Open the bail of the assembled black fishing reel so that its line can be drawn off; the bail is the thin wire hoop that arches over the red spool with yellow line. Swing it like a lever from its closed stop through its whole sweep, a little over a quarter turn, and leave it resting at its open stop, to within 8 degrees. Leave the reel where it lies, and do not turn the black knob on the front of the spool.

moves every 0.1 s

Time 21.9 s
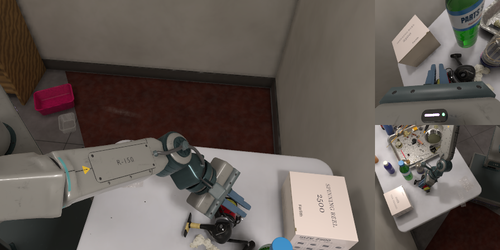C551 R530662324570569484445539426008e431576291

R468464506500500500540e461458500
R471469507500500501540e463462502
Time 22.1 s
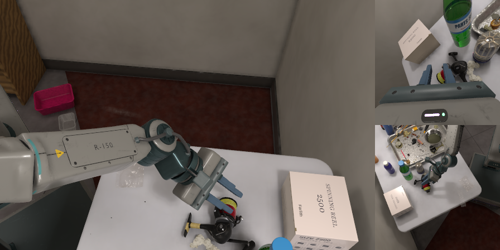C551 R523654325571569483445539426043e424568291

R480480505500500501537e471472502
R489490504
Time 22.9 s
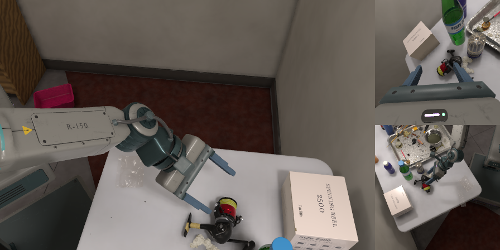C551 R517648327570569483445538426080e419560293

hold
hold
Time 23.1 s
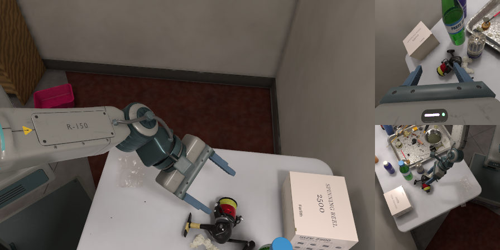C551 R517648327570569483445538426080e419560293

hold
hold
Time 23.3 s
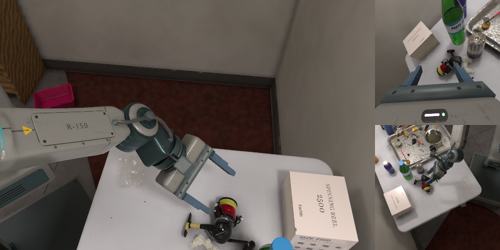C551 R517648327570569483445538426080e419560293

done
